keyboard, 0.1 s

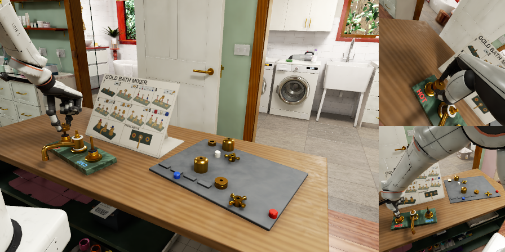R -486 358 911, 0 100 1, 17 -1 99, 18, tips 22 39 176, 21 93 178, 10 64 89, -15 61 79, -31 60 72. Base. Camera 464, 1 36 93, 100 -2 0

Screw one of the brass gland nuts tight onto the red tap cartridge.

> d1 f2 w1 x14
